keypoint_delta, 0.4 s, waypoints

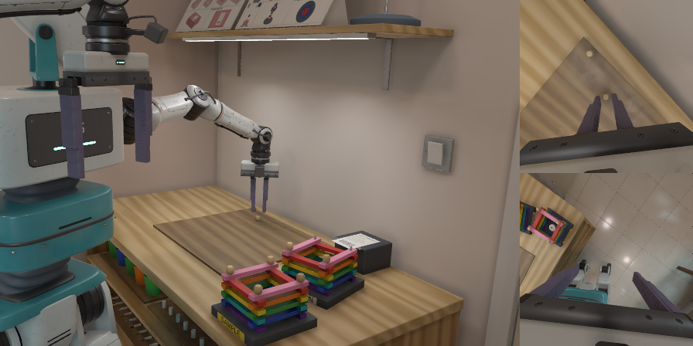R -224 166 765, 0 100 0, -49 0 -87, 128. L 12 517 1684, 0 100 0, 100 0 -5, 27. Base. Camera 572, 1 23 97, 100 -3 0

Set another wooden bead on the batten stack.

R500500500 L499532499500499502500499501 B500500500
